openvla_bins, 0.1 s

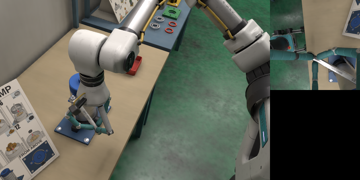R -116 130 742, -5 76 64, -58 -54 60, 10, tips 0 -11 166, 10 5 166, -10 6 166. Base. Camera 1573, 12 -69 -71

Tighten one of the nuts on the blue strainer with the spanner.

124 130 125 127 135 135 0 128 128 128 128 128 128 128 128 128 128 128 128
